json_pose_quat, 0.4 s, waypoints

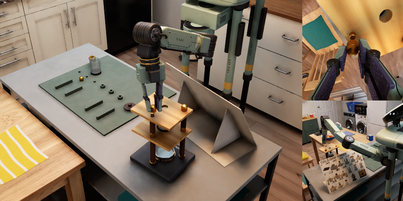R 834 237 1113, 11 18 -98, -85 52 0, 21. Base. Camera 1573 860 1828, -62 -53 -58, -65 76 -1
{"arm": {"position": [0.834, 0.237, 1.113], "rotation": [0.092, -0.487, 0.867, 0.052], "gripper": 0.021}, "base": [0.000, 0.000, 0.000]}

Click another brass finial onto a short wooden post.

{"arm": {"position": [0.830, 0.230, 1.100], "rotation": [0.086, -0.487, 0.867, 0.052], "gripper": 0.013}}
